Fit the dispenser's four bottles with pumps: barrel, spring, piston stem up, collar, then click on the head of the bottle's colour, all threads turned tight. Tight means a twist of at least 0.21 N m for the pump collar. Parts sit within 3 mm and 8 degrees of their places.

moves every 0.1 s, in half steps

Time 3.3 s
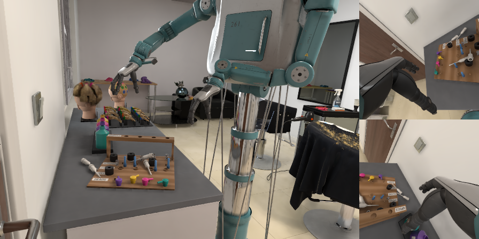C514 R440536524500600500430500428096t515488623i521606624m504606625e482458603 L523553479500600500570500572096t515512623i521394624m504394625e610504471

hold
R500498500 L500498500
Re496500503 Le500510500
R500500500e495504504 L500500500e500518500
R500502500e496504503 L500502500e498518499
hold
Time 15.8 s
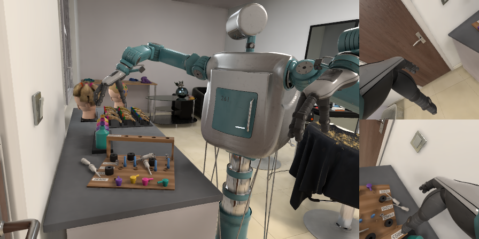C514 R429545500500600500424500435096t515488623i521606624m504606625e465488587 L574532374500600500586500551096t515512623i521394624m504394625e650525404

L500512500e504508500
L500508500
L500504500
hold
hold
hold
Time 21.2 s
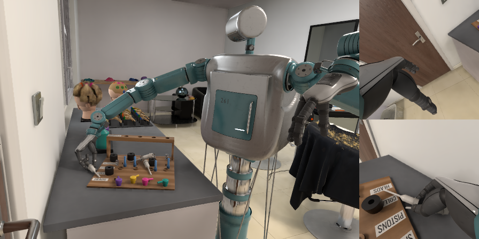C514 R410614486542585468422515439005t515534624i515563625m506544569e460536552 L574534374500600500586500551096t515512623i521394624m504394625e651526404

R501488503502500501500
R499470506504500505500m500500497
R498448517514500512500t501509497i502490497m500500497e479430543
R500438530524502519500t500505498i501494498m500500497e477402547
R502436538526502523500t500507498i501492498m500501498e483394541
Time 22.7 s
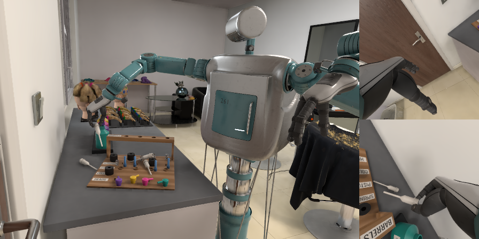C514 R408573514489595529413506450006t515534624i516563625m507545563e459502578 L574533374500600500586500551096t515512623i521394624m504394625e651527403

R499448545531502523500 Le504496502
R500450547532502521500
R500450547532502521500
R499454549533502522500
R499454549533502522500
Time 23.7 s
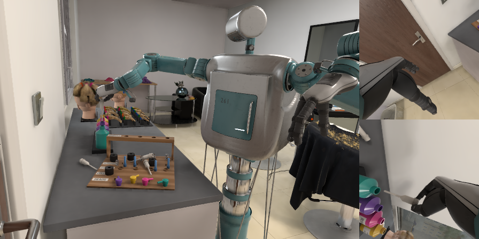C514 R407550539460557572411497454006t515533624i515563625m507545563e462502584 L574533374500600500586500551096t515512623i521394624m504394625e651526404

R500532504511502508500
R500522500m500500501
hold
hold
hold
hold
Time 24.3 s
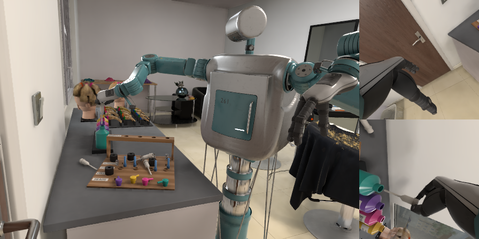C514 R407554541458549577411496454007t516532625i516563625m507545564e460504582 L574533374500600500586500551096t515512623i521394624m504394625e651526404

R500514500
R500528500
R498542499499500497500e497518494
R498552499
R500560500
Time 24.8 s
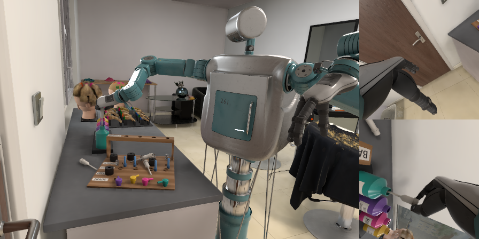C514 R407563541459550577411497455007t516532625i516563625m507545564e459507580 L574534374500600500586500551096t515512623i521394624m504394625e651527403

R500562500
R500554500
R500544500
R500538500
R500536500
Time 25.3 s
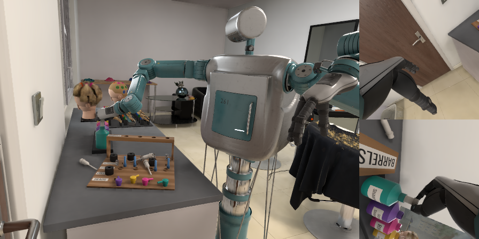C514 R406576541459550577411497454007t516532625i516563625m507545564e458511575 L574533374500600500586500551096t515512623i521394624m504394625e651526403

R500532500e500522491
R502526501e501520494
R502516501e500508496
R501506498
Rt501507498i501493498
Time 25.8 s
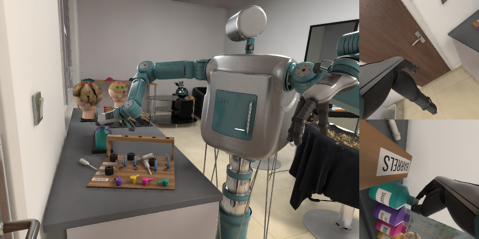C514 R406582541459550577411497455007t515533625i516564625m507545564e458514573 L574534374500600500586500551096t515512623i521394624m504394625e651526404

Rt501508498i501491498
Rt501507498i501493498
Rt500502499i500498499
Rt500499500i500501500
Rt500498500i500501500
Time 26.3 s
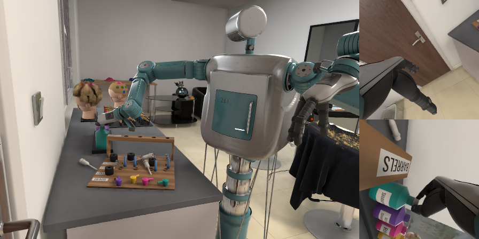C514 R407582541459550576411497454008t514532624i515565625m507545564e458514573 L574534374500600500586500551096t515512623i521394624m504394625e651526404

Rt501498500i501502500
Rt501497500
Rt501493500i500505500m500500502
Ri499504500m500499505
Ri499502500m500500506
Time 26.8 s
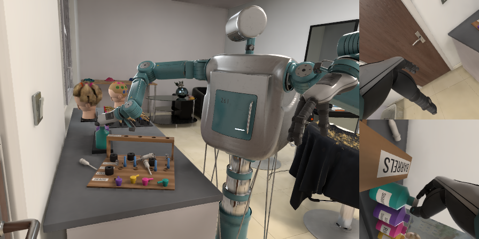C514 R407582541459550576411497454017t515526624i516570625m507544566e458514573 L574534374500600500586500551096t515512623i521394624m504394625e651526404

Rm500500506
Rm500500502
Rm500500502
Rm500500502
hold
Rm500500502
R500498500
R499486497m500500502
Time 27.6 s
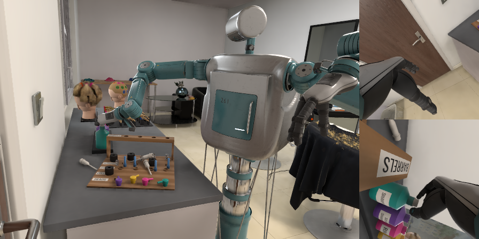C514 R407582541459550576411497454018t515524624i515570625m507544573e458514573 L574534374500600500586500551096t515512623i521394624m504394625e651526404

R498476492496498498500
R495488475487490491500
R491506457479484484500
R487520448475482482500
R485526447473482483500
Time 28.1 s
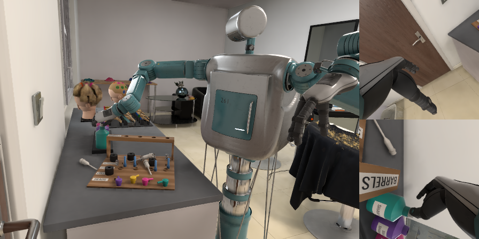C514 R405582532458563565416498446018t515524624i515570625m507544575e458513575 L574533374500600500586500551096t515512623i521394624m504394625e651526404

R486526445474482481500
R485526447475482480500
R486528445475482480500
R485528447475482480500
R485528447475482480500e495498484
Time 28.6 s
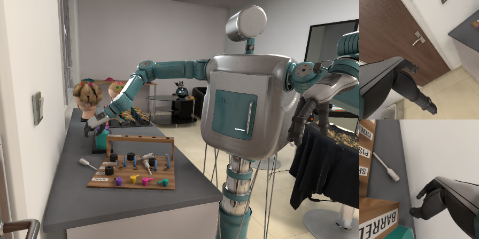C514 R401589518461581544424499435018t515524624i515570625m507544575e458514574 L574534374500600500586500551096t515512623i521394624m504394625e651526404

R484528449476482478500
R485528447478480477500
R484532449478480477500
R487540457478482477500
R491546470480484478500
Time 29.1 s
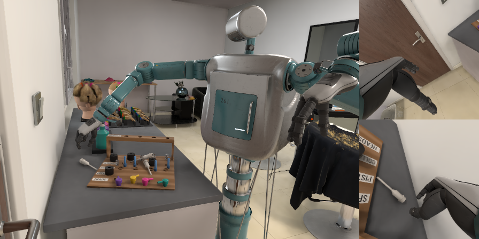C514 R397599502476596517437498422018t515524624i515570625m507544575e456515566 L574534374500600500586500551096t515512623i521394624m504394625e651526404

R492542485485488485500
R496532495492494494500
R500518500
R500506500498500499500
R500500500
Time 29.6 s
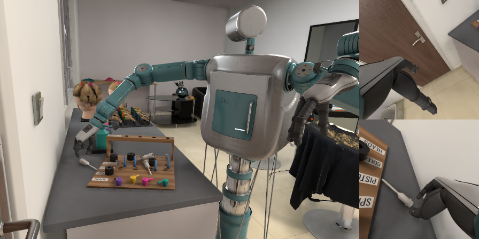C514 R396606500482598509442497419018t515524624i515570625m507544575e456518561 L574534374500600500586500551096t515512623i521394624m504394625e651526404

hold
hold
hold
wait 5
R497510496501496498500
R494520494501492498500
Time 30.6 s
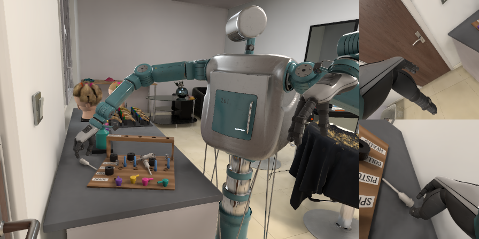C514 R396608500483598509443498418018t515524624i515570625m507544575e456518560 L574533374500600500586500551096t515512623i521394624m504394625e651526404

R492526494
R496528495500496500500t500503500i500498500
R499526497t500505500i500496500
R498520499t500505500i500496500
R498512499t500505500i500496500
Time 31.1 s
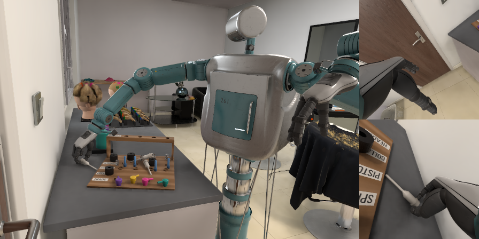C514 R395614499483598509445498416012t515529624i515567625m507544575e456523555 L574534374500600500586500551096t515512623i521394624m504394625e651526404

Rt500504500i500496500
R500500500t500504500i500496500
Rt500504500i500496500
Rt500503499i500497499m500500499
Rt500508497i501492497m500500497
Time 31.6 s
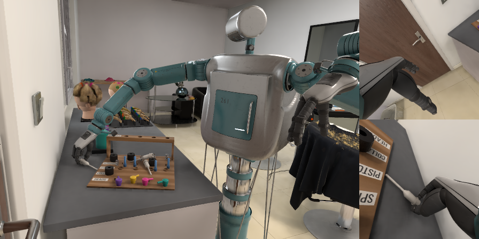C514 R395614499483598509445498416007t515532625i515563625m507544574e456523555 L574534374500600500586500551096t515512623i521394624m504394625e651526404

Rt501513496i502487496
Rt501514495m500500497
Rm500500497
Rt501514496i502488496m500500497
R500498500t501510497i502489497m500500497
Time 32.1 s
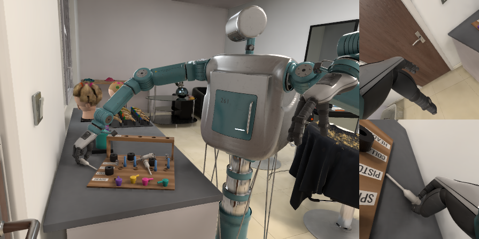C514 R395614499483598509445498416005t515533624i515562625m507544570e456523555 L574534374500600500586500551096t515512623i521394624m504394625e651526404

R500486500t500506498i501494498m500500497
R500468500t500505499i500495499m500500497
R500444500501500498500m500500497
R502424501t501506499i501495499m500500497
R502406501
